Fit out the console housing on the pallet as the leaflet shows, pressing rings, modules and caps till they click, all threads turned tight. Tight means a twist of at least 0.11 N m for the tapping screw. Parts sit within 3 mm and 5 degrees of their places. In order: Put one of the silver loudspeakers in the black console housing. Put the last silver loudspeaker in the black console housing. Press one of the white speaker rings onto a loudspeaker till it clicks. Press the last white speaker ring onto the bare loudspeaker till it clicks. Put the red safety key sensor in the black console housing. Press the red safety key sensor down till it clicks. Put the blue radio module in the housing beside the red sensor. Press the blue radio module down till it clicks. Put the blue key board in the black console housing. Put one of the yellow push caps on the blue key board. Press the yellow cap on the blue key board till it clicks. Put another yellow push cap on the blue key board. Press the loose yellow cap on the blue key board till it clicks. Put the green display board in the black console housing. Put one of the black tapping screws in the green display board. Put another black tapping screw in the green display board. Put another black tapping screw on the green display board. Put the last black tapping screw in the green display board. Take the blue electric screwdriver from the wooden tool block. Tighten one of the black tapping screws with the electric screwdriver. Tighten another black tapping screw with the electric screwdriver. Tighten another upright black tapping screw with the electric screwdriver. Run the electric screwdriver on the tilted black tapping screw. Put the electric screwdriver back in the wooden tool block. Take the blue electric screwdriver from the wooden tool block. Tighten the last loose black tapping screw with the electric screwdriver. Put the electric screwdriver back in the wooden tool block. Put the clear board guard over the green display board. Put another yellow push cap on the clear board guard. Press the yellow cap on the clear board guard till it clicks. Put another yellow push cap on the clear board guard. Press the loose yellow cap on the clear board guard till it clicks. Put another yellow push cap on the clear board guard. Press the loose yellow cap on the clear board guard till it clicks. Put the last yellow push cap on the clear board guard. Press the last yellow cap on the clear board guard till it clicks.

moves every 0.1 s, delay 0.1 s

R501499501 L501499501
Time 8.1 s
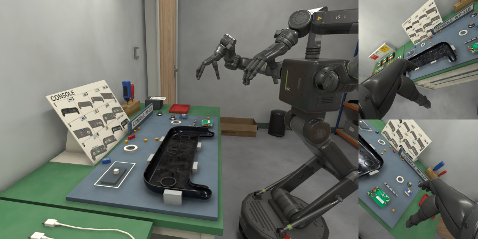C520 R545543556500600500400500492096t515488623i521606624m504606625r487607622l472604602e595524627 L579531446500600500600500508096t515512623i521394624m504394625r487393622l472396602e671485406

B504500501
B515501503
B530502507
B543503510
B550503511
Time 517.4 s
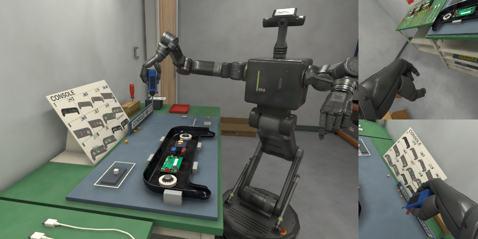C520 R466543518502600500405502470036t516519625i522570625m504570625r488570621l472583610e511529593 L622568408500600500567499574025t515481624i515426625m507456574r490460566l479461560e716503433

R470497552500512501500
R470498552501512500500
R470498552500512500500
R470498551500512500500
R470498552500512501500
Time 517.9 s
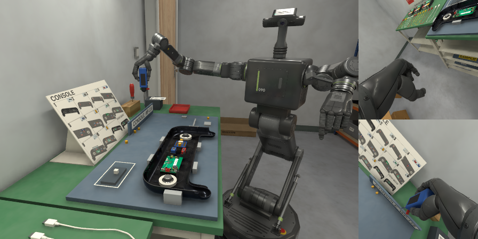C520 R450543545502600499400502491036t517519625i522570625m504570625r488570621l472583610e515530604 L622568408500600500567500574025t515481624i515426625m507456574r490460566l479461560e716503433

R470497551501512501500
R470497552501512500500
R470498550500511500500
R470503547500510501500t501541484r500491497
R471508540501509501500
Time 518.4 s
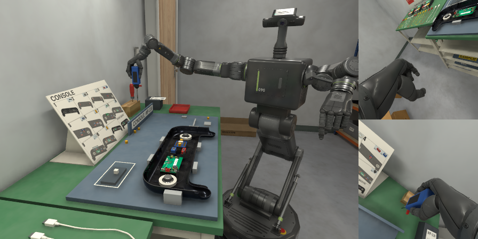C520 R435543571502600499401502511036t517519625i522570625m504570625r488570621l472583610e517530607 L622568408500600500567500574025t515481624i515426625m507456574r490460566l479461560e716503433

R470510526501506501500
R470510512
R472508503
R477506501
R487502499
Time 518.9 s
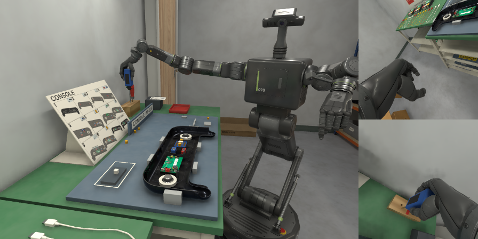C520 R419549584502600498402502520036t517519625i522570625m504570625r488569621l472583610e513528599 L622568408500600500567500574025t515481624i515426625m507456574r490460566l479461560e716503433

hold
hold
Rt500542484
hold
hold
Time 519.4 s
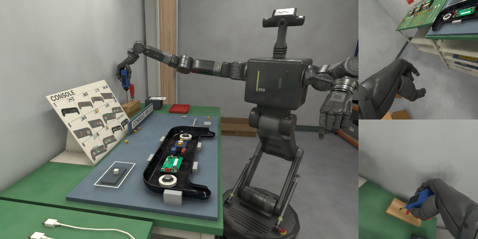C520 R416550584501600499402501520036t517519625i522570625m504570625r488569621l472583610e512527594 L622568408500600500567500574025t515481624i515426625m507456574r490460566l479461560e716503433

hold
hold
R502497498
R503497497
hold
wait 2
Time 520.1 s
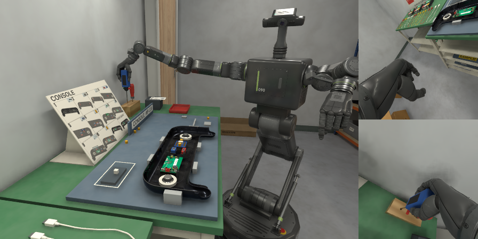C520 R416550584501600499402501520036t517519625i522570625m504570625r488569621l472583610e512527595 L622568408500600500567500574025t515481624i515426625m507456574r490460566l479461560e716503433

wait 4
Rt499542484
R502498500
R503499501499500499500
R503501502
R502502502
R502502500
